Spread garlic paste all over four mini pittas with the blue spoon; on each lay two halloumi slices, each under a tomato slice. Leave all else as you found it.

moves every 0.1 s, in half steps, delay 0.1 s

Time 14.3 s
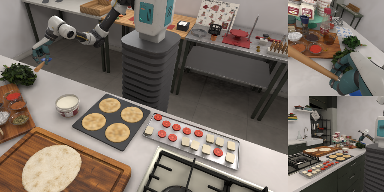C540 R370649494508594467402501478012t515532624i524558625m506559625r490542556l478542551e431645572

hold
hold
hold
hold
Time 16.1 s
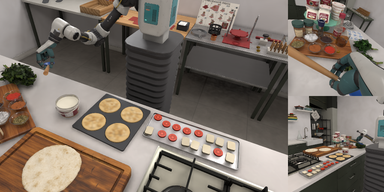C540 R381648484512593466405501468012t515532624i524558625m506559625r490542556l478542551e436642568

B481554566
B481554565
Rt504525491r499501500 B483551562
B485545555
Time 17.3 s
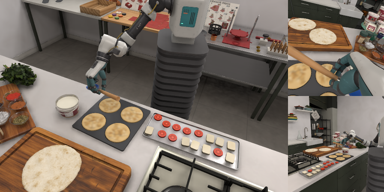C540 R458648436523593472422501438011t515532624i524558625m506559625r490543556l478542551e476641537

hold
hold
hold
hold
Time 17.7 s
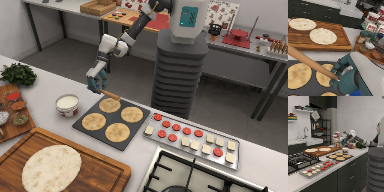C540 R459648436523593472422500438011t515532624i524558625m506559625r490543556l478542551e477641536

hold
R489496498500492500500
R477496494500484500500
R457496491500472500500
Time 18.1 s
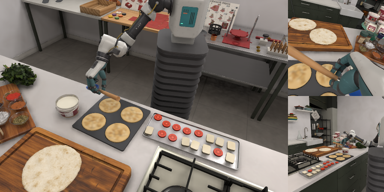C540 R458648436524593472423501436012t515532624i524558625m506559625r490543556l478542551e475640537

R443496488500464500500
R433494488500462500500
R434494485500462500500
R439496486498462501500
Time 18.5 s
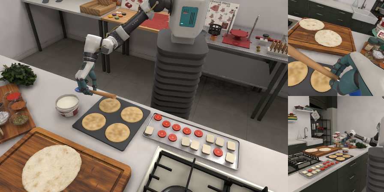C540 R447648434529593479439501420011t515532624i524558625m506559625r490543556l478542551e465630539

R445496487498464501500
R461498493498476501500
R478506496498486501500
R493528500501494502500
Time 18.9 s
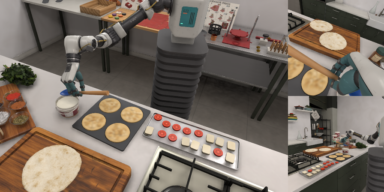C540 R436648431534593486460501409011t515532624i524558625m506559625r490543556l478542551e461624532

R501546502
R502552503
R501544502498500501500
R503526501
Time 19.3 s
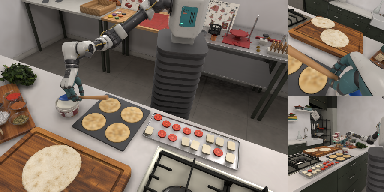C540 R435657431534593488462501407011t515532624i524558625m506559625r490543556l478542551e464626531

R507512500
R512498499
R512486499
R507460500
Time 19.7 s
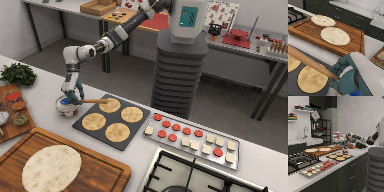C540 R435661431533593487462500407011t515532624i524558625m506559625r490543556l478542551e465628531

R501438502
R509438499500498500500
R525454497500492500500
R555472489500484500500
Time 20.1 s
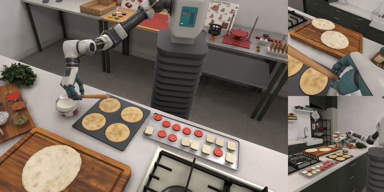C540 R436652431533593487463500407011t515532624i524558625m506559625r490543556l478542551e463625531

R583486479500476500500
R604494472500470500500
R613496471500468500500
R618496470500466500500
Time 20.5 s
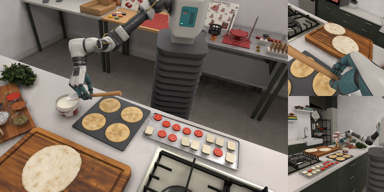C540 R450649427535593492477500403012t515532624i524558625m506559625r490543556l478542551e467628526

R616496471500466500500
R616496471500466500500
R615496470500468500500
R615496470500468500500
